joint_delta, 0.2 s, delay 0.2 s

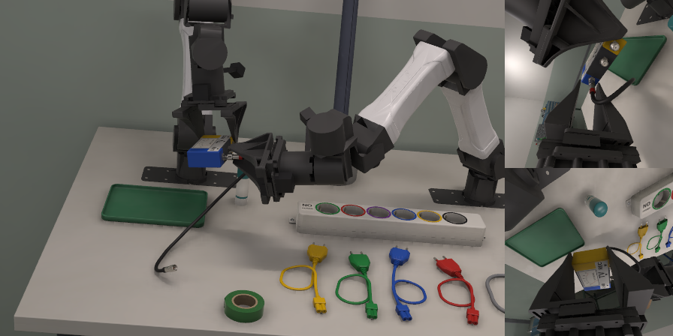R joints 7 -32 121 78 83 22, 192 -246 150, 20 14 -97, 23 96 19, 60. L joints 49 36 93 -20 37 88, 288 -211 163, -23 -95 -20, -18 24 -95, 28. Camera 1625 -232 762, -91 3 -42, 0 100 8

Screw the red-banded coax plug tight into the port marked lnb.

R500500500500500500490 L500500500500500500499
